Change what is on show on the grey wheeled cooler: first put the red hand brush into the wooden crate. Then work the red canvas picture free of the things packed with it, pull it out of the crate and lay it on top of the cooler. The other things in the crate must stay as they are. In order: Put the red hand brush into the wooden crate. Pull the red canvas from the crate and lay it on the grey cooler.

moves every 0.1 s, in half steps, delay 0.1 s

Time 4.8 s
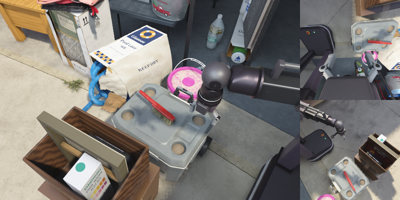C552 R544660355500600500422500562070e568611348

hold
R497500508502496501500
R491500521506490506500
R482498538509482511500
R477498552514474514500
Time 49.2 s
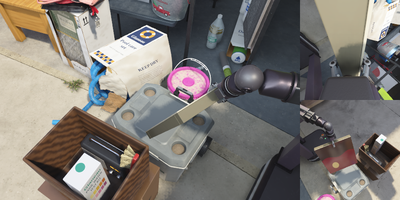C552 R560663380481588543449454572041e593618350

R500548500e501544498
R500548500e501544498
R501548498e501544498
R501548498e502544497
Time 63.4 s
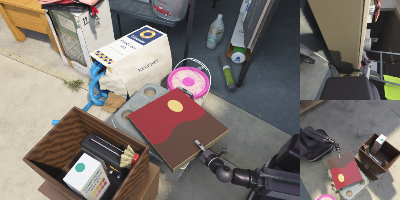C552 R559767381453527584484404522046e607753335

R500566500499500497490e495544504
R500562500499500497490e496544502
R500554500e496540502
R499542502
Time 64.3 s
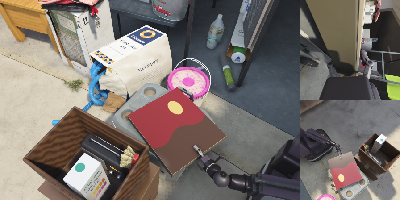C552 R559779381451523584487403519049e607768334

Re492490504
Re492490504
R500500500500500500520
hold
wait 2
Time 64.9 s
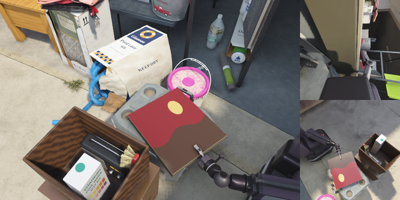C552 R559779381451521584488402518058e608768334

hold
hold
hold
hold
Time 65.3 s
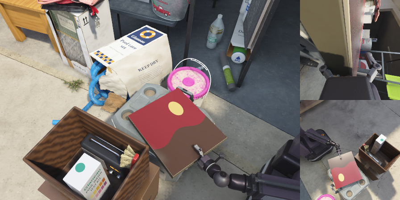C552 R559779381451523584487403519069e607768334

R501506498497500498500
R502510497496502495500
R504514491494502494500
R502516479493500493500
R496512459
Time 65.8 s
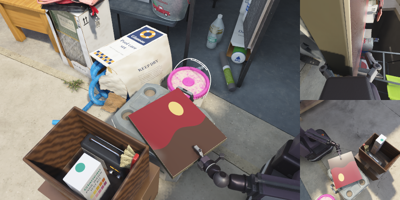C552 R560781380453526584485404522069e607768334

R492504440
R492502430
R493500431
R494500443
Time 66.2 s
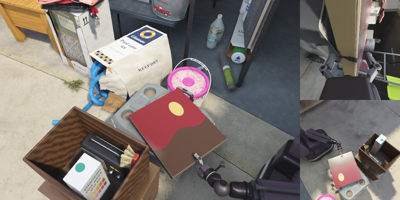C552 R559782368453529583483404524069e606768325

R497500462
R499500480
hold
hold
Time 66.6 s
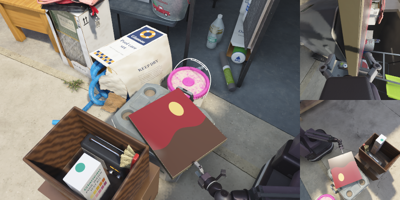C552 R558782359453529583483404524069e606768318

hold
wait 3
R498500499
hold
hold
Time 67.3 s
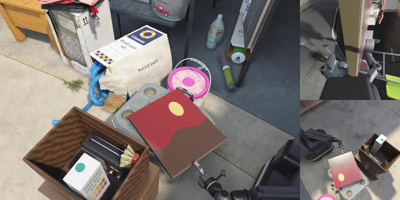C552 R558782359453529583483404524069e605768317

hold
R499492504505502503500
R498480506509502508500
R496468509516500513500
R497460515520500513500
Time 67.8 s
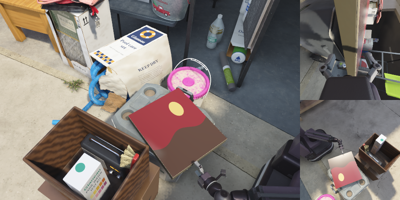C552 R557780360453525585486403521069e605768318

R497462522518500512500
R499470531514500512500
R502482537507500507500
R504492541503500502500
